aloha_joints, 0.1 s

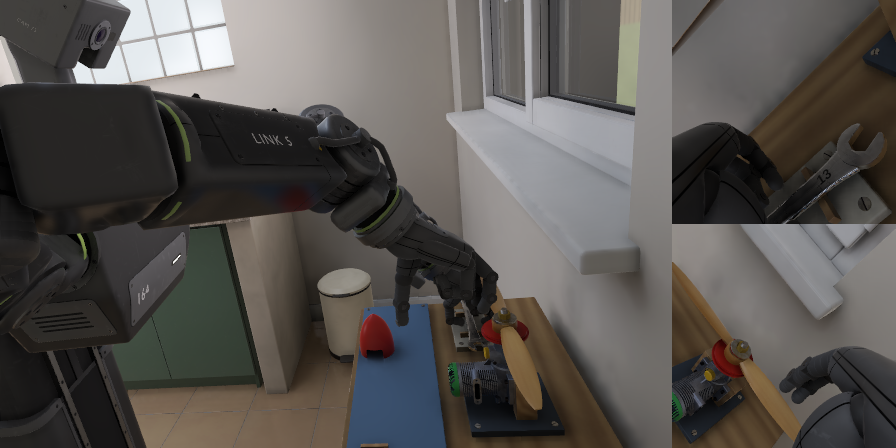R joints 128 49 -124 121 75 -56 66, 505 -161 192, -1 0 -100, 98 19 -1, 74, tips 13 -4 104, 20 83 105, 5 83 105, -8 33 55, -18 33 50. L joints 97 26 -124 94 51 -49 87, 587 91 6, -1 3 -100, -100 8 1, 15, tips 14 -20 90, 14 -58 91, 5 -37 62, -8 -33 53, -18 -33 48. Torso joints 684. Base. Camera 450 -599 448, -9 94 -31, 99 5 -15
[1.700, 0.446, -2.170, 1.640, 0.888, -0.859, 1.518, 0.19, 0.014, -0.020, 0.090, 0.014, -0.058, 0.091, 0.005, -0.037, 0.062, -0.008, -0.033, 0.053, -0.018, -0.033, 0.048, 2.235, 0.863, -2.165, 2.113, 1.303, -0.970, 1.148, 0.92, 0.013, -0.004, 0.104, 0.020, 0.083, 0.105, 0.005, 0.083, 0.105, -0.008, 0.033, 0.055, -0.018, 0.033, 0.050, 0.684, 0.000, 0.000, 0.000]

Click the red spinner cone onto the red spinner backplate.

[1.699, 0.447, -2.170, 1.639, 0.888, -0.858, 1.518, 0.19, 0.014, -0.020, 0.090, 0.014, -0.058, 0.091, 0.005, -0.037, 0.061, -0.009, -0.033, 0.055, -0.018, -0.033, 0.049, 2.178, 0.722, -2.132, 2.170, 1.197, -1.050, 1.452, 0.91, 0.013, -0.004, 0.104, 0.020, 0.083, 0.105, 0.005, 0.083, 0.105, -0.008, 0.034, 0.055, -0.018, 0.033, 0.050, 0.684, 0.000, 0.000, 0.000]
